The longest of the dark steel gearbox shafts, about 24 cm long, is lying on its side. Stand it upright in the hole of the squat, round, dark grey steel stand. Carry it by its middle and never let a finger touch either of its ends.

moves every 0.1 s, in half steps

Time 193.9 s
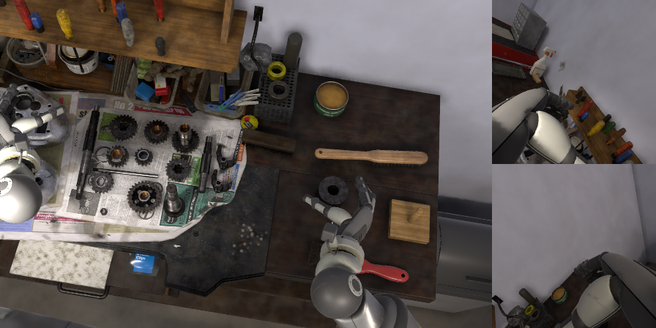C566 R546725338463543582593511535080t513490603i518589604m503590605r489590602l476588586e588748249 L419719375544528585590490457081t513510603i518411604m503410605r489410602l476412586e350736320

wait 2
Ri501500500r500491501l500498501
Rm501500500r500464495l502480506
Ri502500500m502500500r502446473l505455497
Rr502456456l506448473
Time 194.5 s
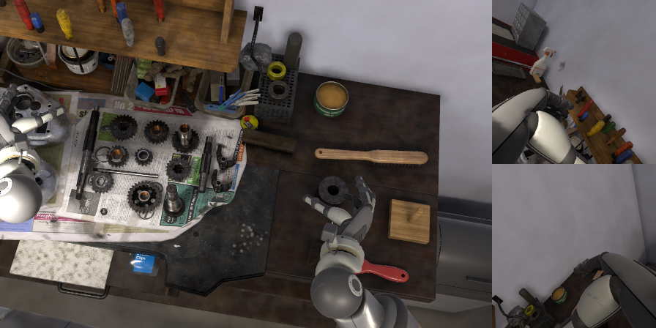C566 R546725338463543582593511535080t513490603i519589604m504590605r489554596l478566591e588748249 L419719375544528585590490457081t513510603i518411604m503410605r489410602l476412586e350736320

Rl504467460
Rl502489468
Rl500500488
Rr500500498l501500498
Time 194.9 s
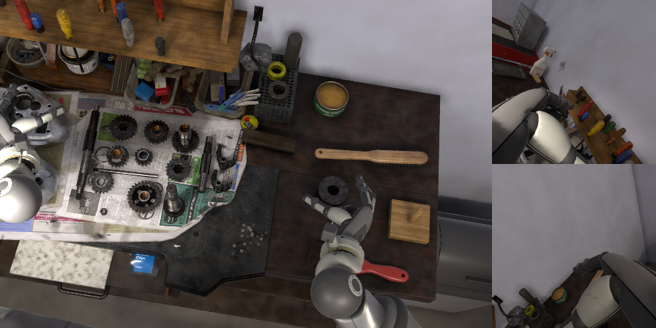C566 R546725338463543582593511535080t513489603i520589604m505590605r491533559l482532552e588748249 L419719375544528585590490457081t513510603i518411604m503410605r489410602l476412586e350736320

R499500502499500502500r500500498l500500498
R496504505500498506500l500500498
R490510511499498515500r500500498e499506508
R483518520496496526500l500500499e499510516
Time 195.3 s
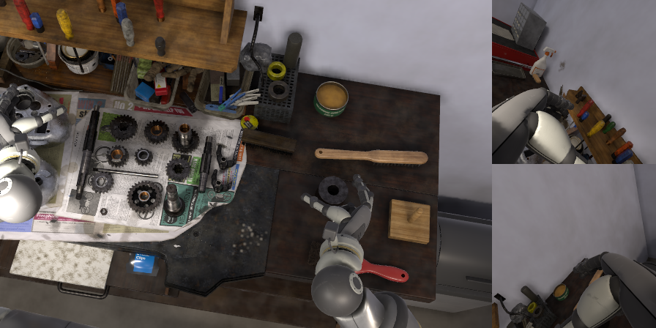C566 R545725338461542582592514536080t513489603i520589604m505590605r491533558l482532551e588749250 L419719375544528585590490457081t513510603i518411604m503410605r489410602l476412586e350736320

R476522530494494538500e496516526
R467528538491492547500r500501499e493522534
R455532540488492555500e491524541
R443536547483492564500e488526549
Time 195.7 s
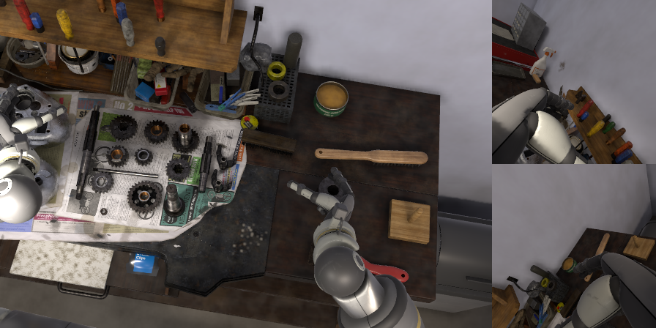C566 R537731346444530577579548539080t513489603i520589604m505590605r491534556l482532550e586753257 L419719375544528585590490457081t513510603i518411604m503410605r489410602l476412586e350735320

R430536553478490573500e486524556
R418534553473492577500e481522563
R405536551465494581500e475520572
R391534551456494583500e469514576
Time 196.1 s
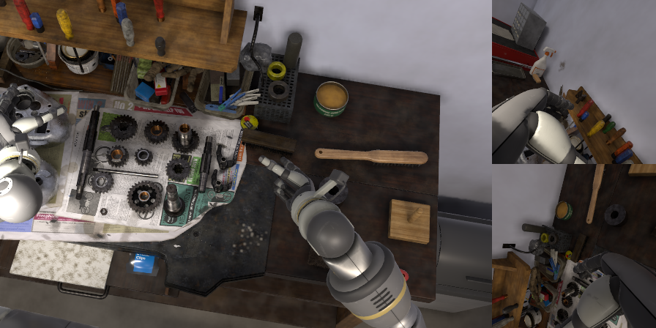C566 R519738357429508570536589527080t513489603i520589604m505590605r491534556l482532550e582758271 L419719375544528585590490457081t513510603i518411604m503410605r489410602l476412586e350736320

R380534547446496581500e463508582
R370532544437498578500e457500587
R364532538428500573500e450494589
R359532532420504566500e444484589
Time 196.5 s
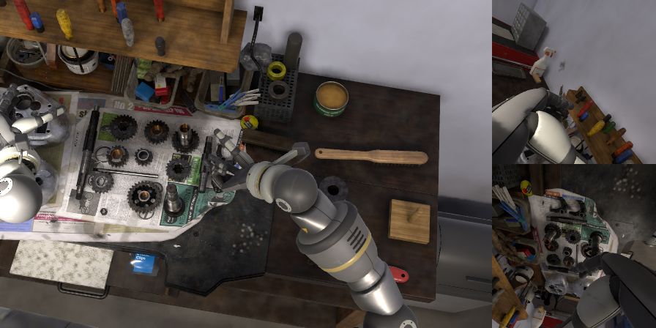C566 R495744366427496568485598490080t513489603i520589604m505590605r491534556l482532550e573759289 L419719375544528585590490457081t513510603i518411604m503410605r489410602l476412586e350736320

R357532525412508556500e438476587
R360536517407510546500e433468583
R363540512406514537500e431460576
R372544511405520526500e426454571
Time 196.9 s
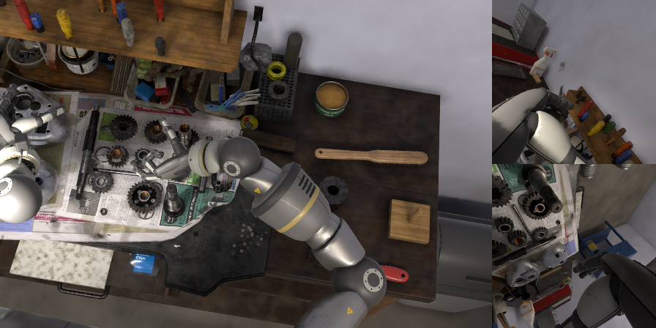C566 R461753371431518570447552433080t513489603i520589604m505590605r491534556l482532550e559752307 L419719375544528585590490457081t513510603i518411604m503410605r489410602l476412586e350736320

R384546508408526516500e425448562
R398548509413530509500e424446553
R412548513419534503500e424444545
R427546518425538499500e425444537
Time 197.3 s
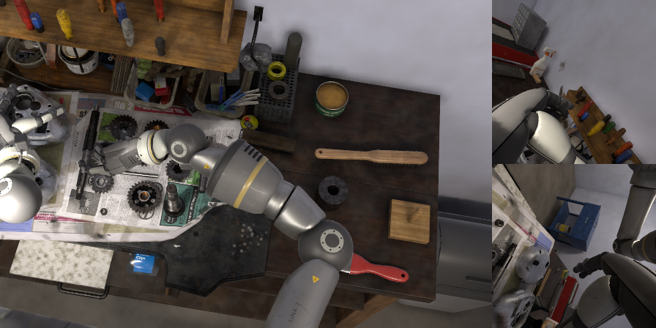C566 R439765373442556559428499430080t513489603i520589604m505590605r491534556l482532550e542741320 L419719375544528586590490457081t513510603i518411604m503410605r489410602l476412586e350736320

R440544523434542497500e428444527
R453538527442544496500e432446520
R467530531453544495500e436450515
R476526534461544496500e442454511
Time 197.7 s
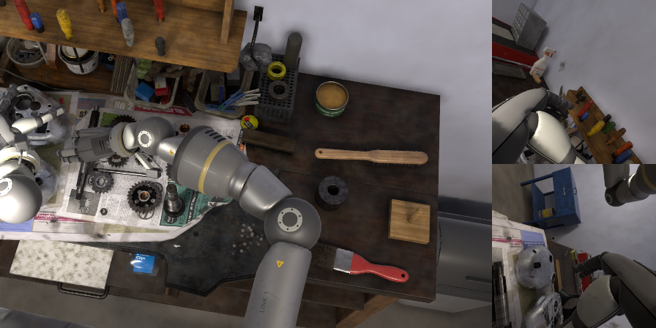C566 R429774379461581544410477462080t513489603i520589604m505590605r491534556l482532550e527729324 L419719375544528586590490457081t513510603i518411604m503410605r489410602l476412586e350736320

R484518535468542496500e448458506
R489510534476536496500e453464502
R494504532482532498500e460470500
R498502527487526500500e469476498
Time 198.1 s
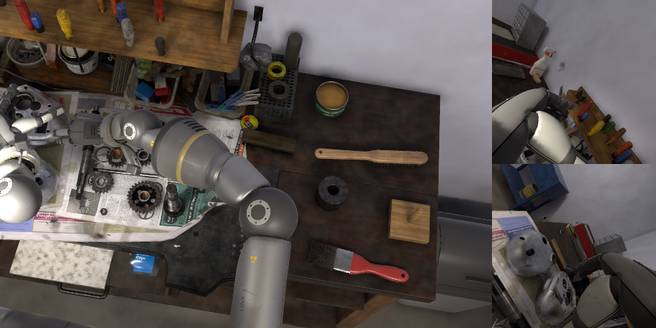C566 R426777386474590536404474494080t513489603i520589604m505590605r491534556l482532550e517722325 L419719375544528585590490457081t513510603i518411604m503410605r489410602l476412586e350735320

R499500523491520501500
R499498516494514500500
hold
R499500502500502500500
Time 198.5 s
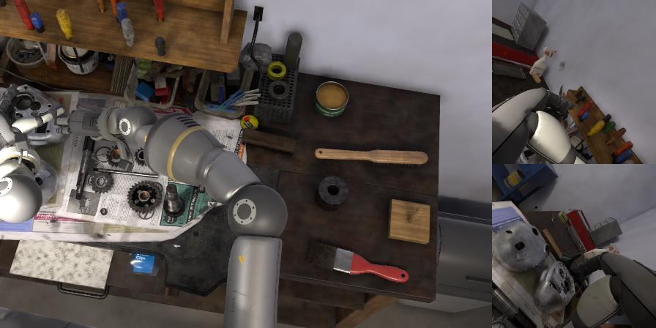C566 R426777389478591534404474506080t513489603i520589604m505590605r491534556l482532550e513719325 L419719375544528585590490457081t513510603i518411604m503410605r489410602l476412586e350735320

hold
hold
hold
R499504502498500499500t500503501i500495501m500497500
R497510503496500499500t500506501i500491501m500494500
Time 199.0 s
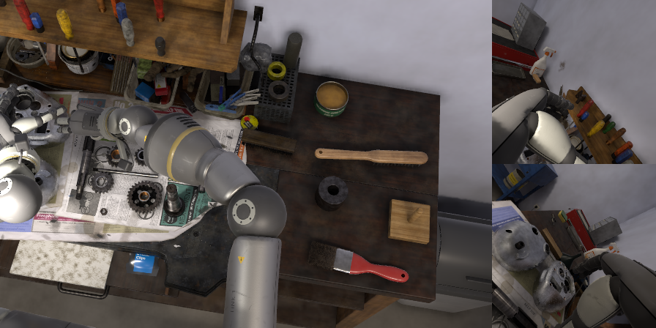C566 R426777390478592534404474506080t513491604i520586605m505588605r491534556l482532550e513719325 L419719375544528585590490457081t513510603i518411604m503410605r489410602l476412586e350735320

R496518507494498498500t500509501i500489501m500491500
R492524510492498498500t500510500i500489500m500490500
R492526510490498497500t500511500i500489500m500489500
R492528510489498496500t500511500i500489500m500489500e480536510
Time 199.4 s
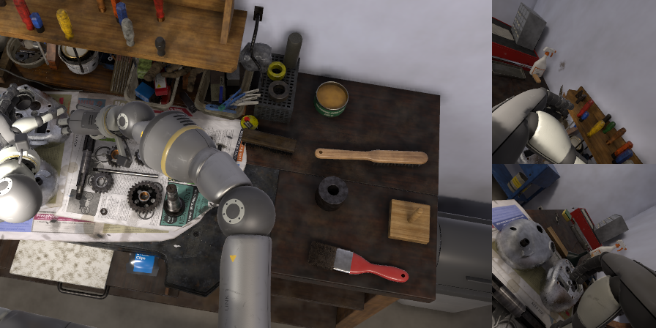C566 R425782392479594527403477506057t513503604i520572605m505576605r491534556l482532550e509724326 L419719375544528585590490457081t513510603i518411604m503410605r489410602l476412586e350735320

R494528511489498496500t500511500i500496500m500489500e482544509
R495532509487500496500t500505500i500496500m500495500e479546508
R495528509489500496500t500504500i500497500m500495500e478542503
R494528504489498496500t500503500i500498500m500498500e476542503
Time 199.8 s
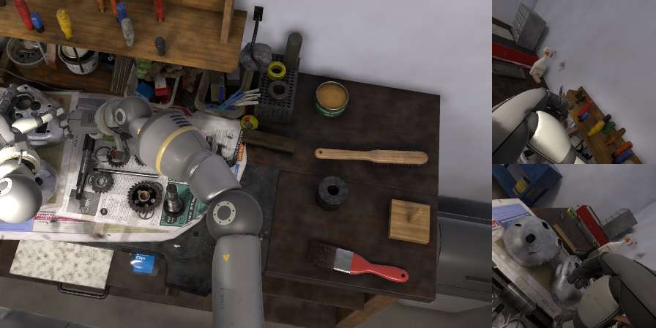C566 R424789393482597519402480507043t513511604i520566606m505567605r491534556l482532550e504733328 L419719375544528586590490457081t513510603i518411604m503410605r489410602l476412586e350736320

R496530507490498497500t501515498i500493499m500493498r500500498l500501498e474542502
R496532507490498497500t500501500i500499500m500499500r500500499l500501500e473540498
R498530506492500498500t500499500e475538498
R497528503492500498500m500502501r500500501e476538496
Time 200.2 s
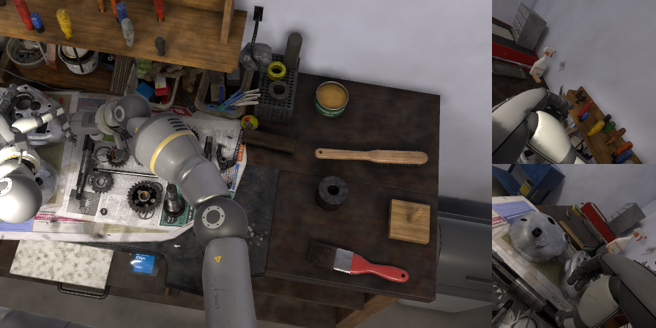C566 R423795394484598512402483508037t513515604i520564605m505565605r491534555l482533550e499742328 L419719375544528585590490457081t513510603i518411604m503410605r489410602l476412586e350736320

R499530504e480536496
R497532501e486532498
R499528502e490528497
R499528502e490528497
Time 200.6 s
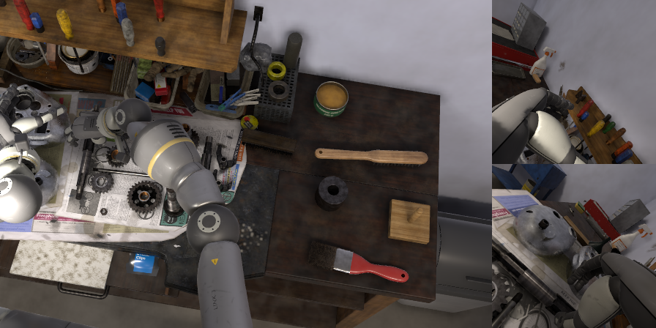C566 R423802395484598510402483508038t513514604i520565606m505565605r491534556l482533550e495749327 L419719375544528585590490457081t513510603i518411604m503410605r489410602l476412586e350736320

R499528502
R498524499
R500518500
R500514500
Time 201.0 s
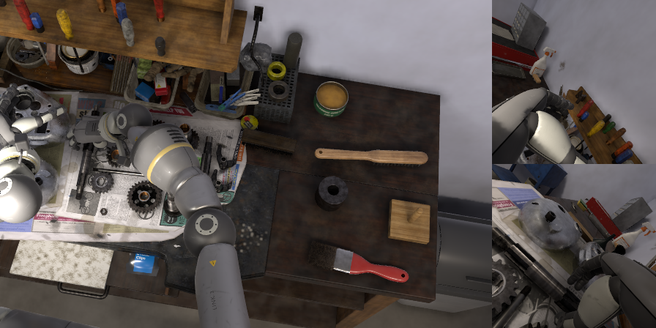C566 R423807395484598510402483508038t513514604i520565606m505565605r491534556l482533550e494753327 L419719375544528585590490457081t513510603i518411604m503410605r489410602l476412586e350736320

R500510500
R499506502
hold
R500500500
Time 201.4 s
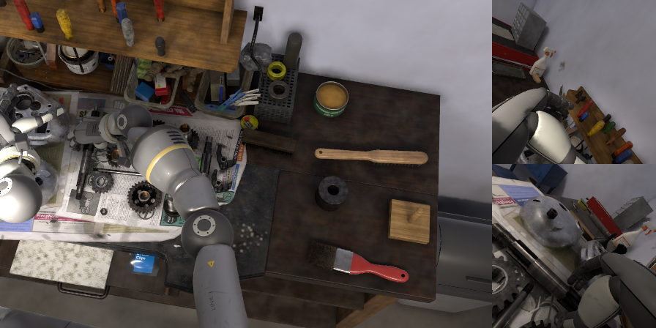C566 R423808395484598510402483508038t513514604i520565606m505565605r491534556l482533550e493754326 L419719375544528585590490457081t513510603i518411604m503410605r489410602l476412586e350736320

hold
hold
R500502500t500502500i500498500m500498500
R498504499t500505500i500495500m500495500
R498504499t500505500i500495500
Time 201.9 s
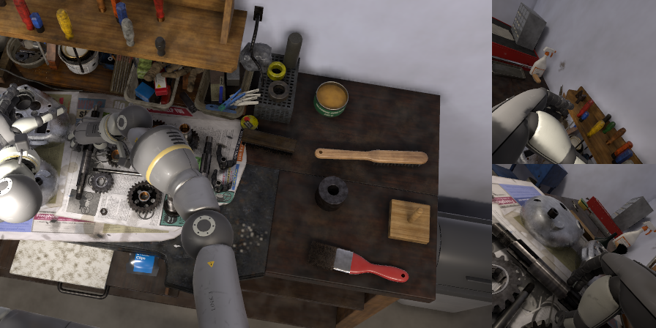C566 R422808395484598510402483508032t513517604i520561606m505562605r491534556l482533550e493754326 L419719375544528585590490457081t513510603i518411604m503410605r489410602l476412586e350736320

Rt500504500i500494500m500495500
Rt500504500i500494500m500495500
R500500500i500496500m500495500
Rt500504500i500500499m500501500
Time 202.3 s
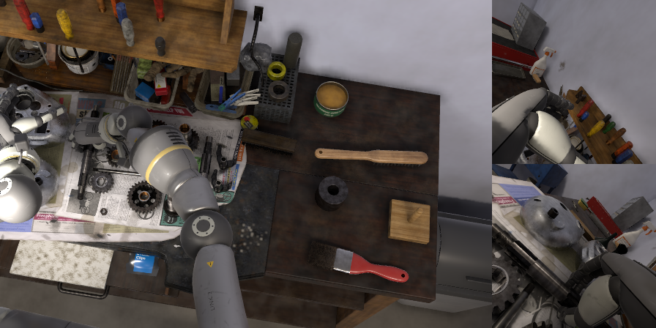C566 R422808395484598510402483508023t513521604i520557606m505557606r491534556l482533550e492755326 L419719375544528585590490457081t513510603i518411604m503410605r489410602l476412586e350736320

Rt500504500
Rt500499500i500499500m500499500
Rt500511497i499492499m500492498r500500499l501500499
Rt502522492i498486496m500486495r500500497l501500498
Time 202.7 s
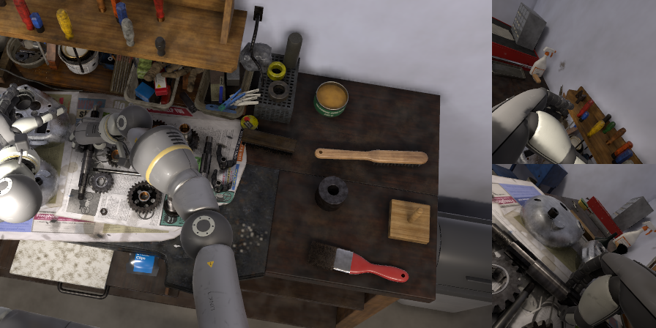C566 R422808395484598510402483508022t513522604i520557605m505557605r491534555l482533550e492755326 L419719375544528585590490457081t513510603i518411604m503410605r489410602l476412586e350736320

Rt503531487i498483494m499484493
Rl500500498
Ri498484495r500500498l500500498
Rr500500498
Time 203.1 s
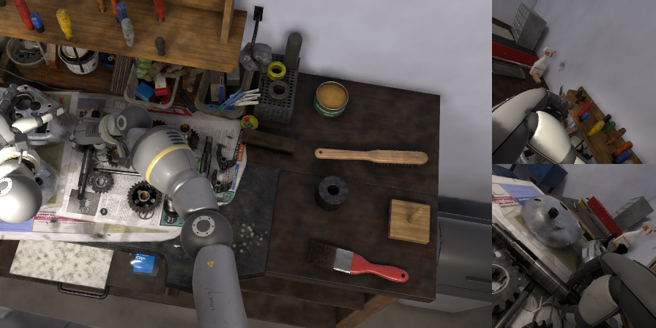C566 R422809395484598510402483508019t513523604i519555605m504555605r492534552l482533547e492755326 L419719375544528585590490457081t513510603i518411604m503410605r489410602l476412586e350736320

Rr500500498l501499498
hold
Rt503530487
Ri499484494l501499500
hold
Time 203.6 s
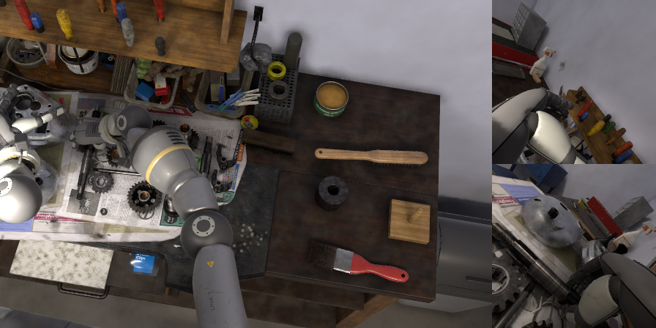C566 R422808395484598510402483508019t513524604i520555605m504555605r492533551l483532546e492755326 L419719375544528585590490457081t513510603i518411604m503410605r489410602l476412586e350736320

hold
hold
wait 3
R500496500
R500490500
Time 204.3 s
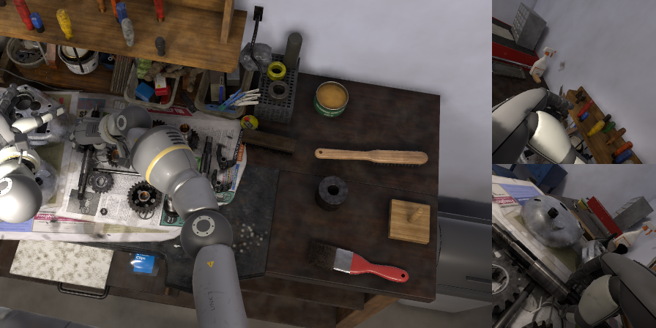C566 R422808395484598510402483508019t513523604i520554605m504555605r492533551l483532546e493755326 L419719375544528585590490457081t513510603i518411604m503410605r489410602l476412586e350736320

R500478500
R501464498
R504452495
R505444491e528476505
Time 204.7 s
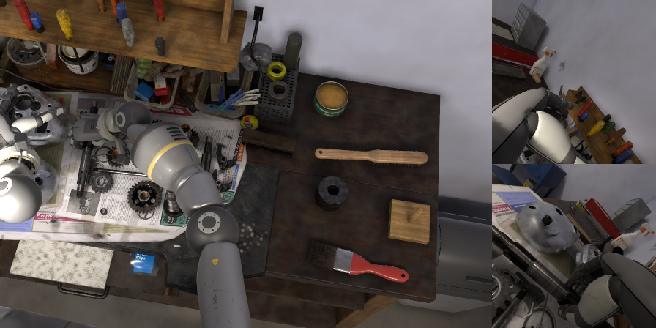C566 R423802394484598511402483508019t513523604i520554605m504555605r492533551l483532546e496751327 L419719375544528585590490457081t513510603i518411604m503410605r489410602l476412586e350736320

R505444491e528478505
R505450491e526476504
R505462491e522478505
R504472493e514482502
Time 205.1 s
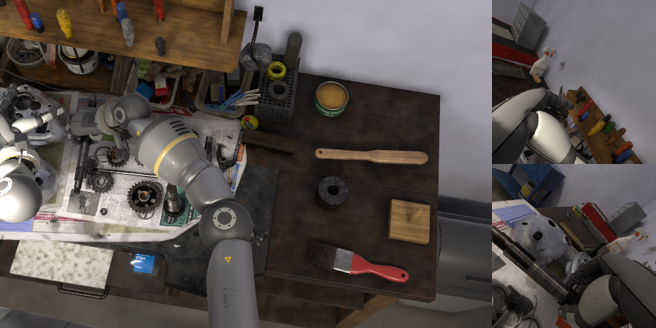C566 R424793393484598510402483508019t513523604i520554605m504555605r492533551l483532546e501746328 L419719375544528585590490457081t513510603i518411604m503410605r489410602l476412586e350736320

Re508490502
hold
hold
hold
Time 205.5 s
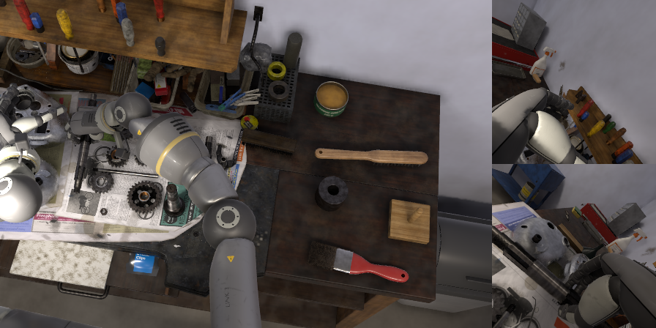C566 R424791392484598510402483508019t513523604i520554605m504555605r492533551l483532546e503745328 L419719376544528585590490457081t513510603i518411604m503410605r489410602l476412586e350736320

hold
hold
R514478496498504506500
R532460493494508511500
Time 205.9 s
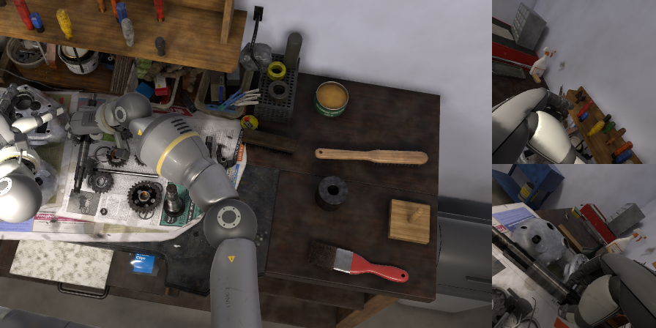C566 R425790392483598510402482509019t513523604i520554605m504555605r492533551l483532546e505744328 L419719375544528585590490457081t513510603i518411604m503410605r489410602l476412586e350736320

R553446492493516516500
R565446488491520522500
R576450485488522525500
R585454485488524525500
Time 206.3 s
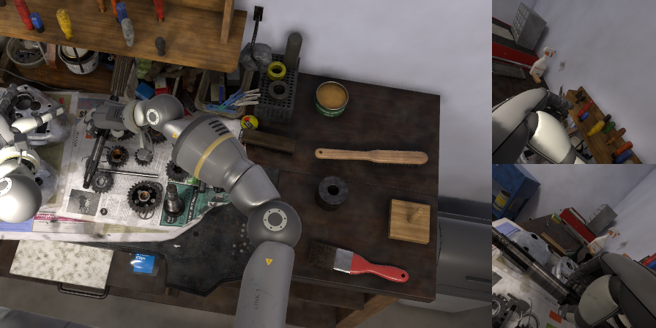C566 R437779389469595507408469524019t513523604i520554605m504555605r492533551l483532546e525741326 L419719375544528585590490457081t513510603i518411604m503410605r489410602l476412586e350736320

R587458484487524527500
R587462484487524527500
R587470484487522527500
R589472485487522527500
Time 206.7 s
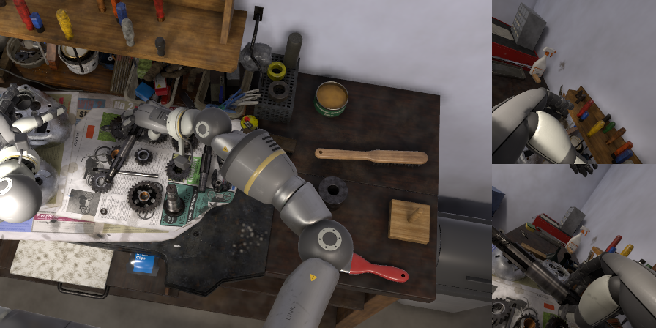C566 R456772386452588505422454543019t513523604i520554605m504555605r492533551l483532546e547743317 L419719375544528585590490457081t513510603i518411604m503410605r489410602l476412586e350736320

R590476483487522527500
R587476484484522529500
R587480484484522529500
R587482484485522527500
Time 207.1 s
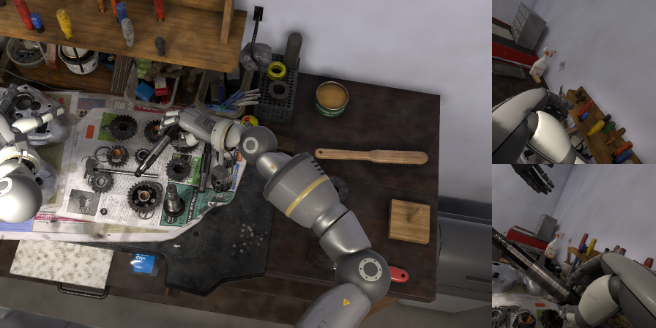C566 R474767383436576506441446560019t512523604i520554605m504555605r492533551l483532546e562747305 L419719375544528585590490457081t513510603i518411604m503410605r489410602l476412586e350736320

R585486484485522527500
R583486483484522529500
R581488484484522529500
R581490484483520526500
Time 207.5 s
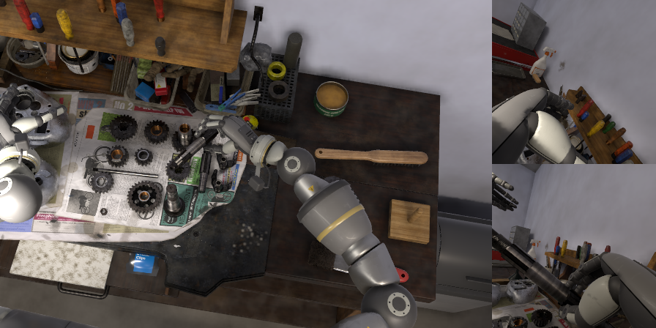C566 R492764380422562510464444574019t512523604i520554605m504555605r492533551l483532546e573752291 L419719375544528585590490457081t513510603i518411604m503410605r489410602l476412586e350736320

R581492484483520526500
R579494484483522526500
R576496485483522526500
R576496485482520528500
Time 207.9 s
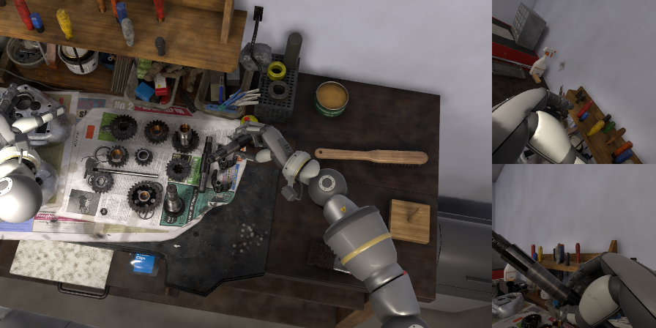C566 R509763377414548516488449585019t511523604i520554605m504555605r492533551l483532546e580755279 L419719375544528585590490457081t513510603i518411604m503410605r489410602l476412586e350736320

R575498484482520528500
R575498484483522526500
R572498486481522525500
R570500485481522525500
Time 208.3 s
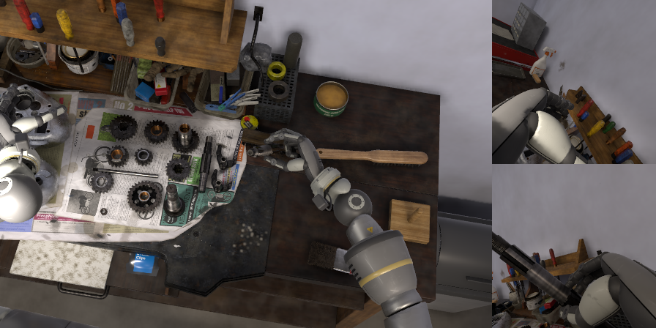C566 R525762374409533525511461591019t510523604i520553605m504555605r492533551l483532546e584756267 L419719375544528585590490457081t513510603i518411604m503410605r489410602l476412586e350736320

R570502485481522525500
R570504485481520525500
R568504486481522525500
R566508486482522524500
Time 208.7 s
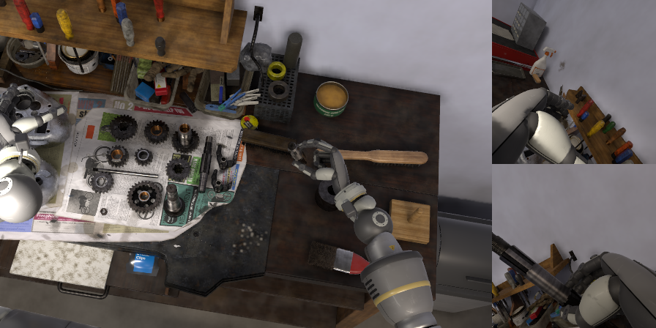C566 R540763371409520537532479592019t510523604i520553605m504555605r492533551l483532546e586754258 L419719375544528585590490457081t513510603i518411604m503410605r489410602l476412586e350736320

R564510485482522524500
R564510485482522524500
R557512487484520524500
R550512489485518520500
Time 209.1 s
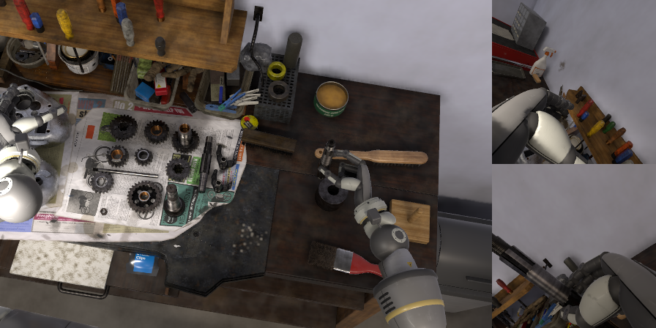C566 R554765369413509549549498587019t510523604i520553605m504555605r492533551l483532546e587752250 L419719375544528585590490457081t513510603i518411604m503410605r489410602l476412586e350736320

R541514490489514515500
R536512493492510510500
R527512494
R521508494
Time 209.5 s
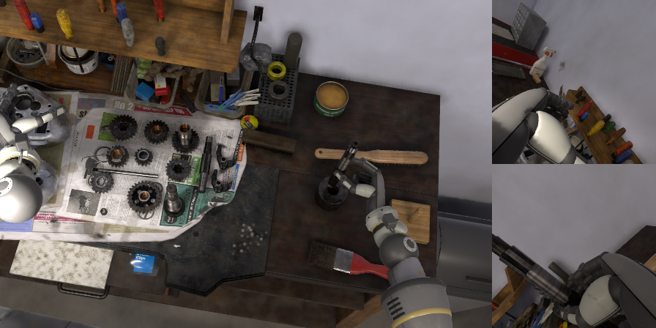C566 R562768367417505555555508583019t510523604i520553605m504556605r492533551l483532546e588751247 L419719375544528585590490457081t513510603i518411604m503410605r489410602l476412586e350736320

R512504495
R503498499500500500500
R500498500
hold
